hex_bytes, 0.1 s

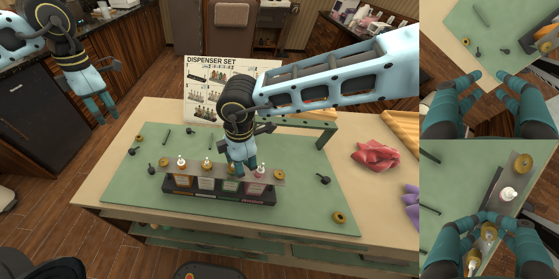R 83 383 251, 15 99 5, 33 0 -94, 0, tips 18 -9 126, 19 3 124, -19 21 131, -19 -21 131. L -291 289 355, -1 100 0, 67 0 -74, 23, tips 19 19 131, 19 -20 131, -19 -20 131, -19 20 131. Base. Camera 548, 0 74 67, 100 0 0

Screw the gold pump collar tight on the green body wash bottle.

7FA82C80079A80DA93FFF800800800800800800800800800800800800800800800800800800CBE800800800800800800800800800800800800800800800
